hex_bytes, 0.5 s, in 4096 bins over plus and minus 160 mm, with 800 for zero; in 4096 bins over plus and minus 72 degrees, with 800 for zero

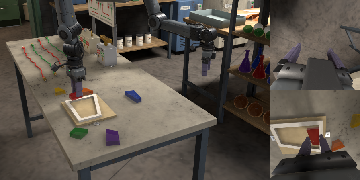R -267 607 1264, -1 100 0, -56 0 83, 32. L 402 664 1658, 0 100 0, -36 0 -93, 94. Base. Camera 674, 0 43 90, 100 1 0

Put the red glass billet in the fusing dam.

7FE8008EB80C7F480BFFF800800800800800800000800800800
